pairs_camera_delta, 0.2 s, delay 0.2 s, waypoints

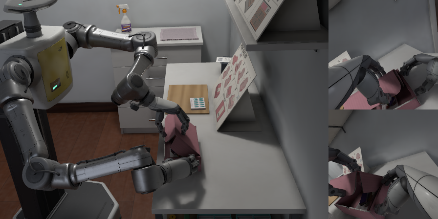R 53 182 1307, 1 -3 100, 100 -10 -2, 65, tips 12 11 134, 25 91 136, 7 91 136, -11 91 132. L 36 83 1335, 22 88 41, -98 20 8, 54, tips 13 -15 134, 25 -84 136, 7 -85 135, -12 -84 132. Base. Camera 1659, -5 -87 -48

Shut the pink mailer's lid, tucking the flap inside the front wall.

R: position x=+1 y=+11 z=+6 rotation rx=-0.7 ry=-1.2 rz=+2.3 grip=+1 thumb thumb_x=+0 thumb_y=+0 thumb_z=+0 index index_x=-10 index_y=-1 index_z=-1 middle middle_x=+2 middle_y=+2 middle_z=+1 ring ring_x=+0 ring_y=+0 ring_z=+0 | L: position x=-4 y=+30 z=+17 rotation rx=-0.4 ry=+6.7 rz=-13.9 grip=-22 thumb thumb_x=+0 thumb_y=-10 thumb_z=+0 index index_x=+0 index_y=+4 index_z=-1 middle middle_x=+0 middle_y=+3 middle_z=-1 ring ring_x=+0 ring_y=+3 ring_z=+0 | base forward=+0 left=+1 turn_left=+0.0
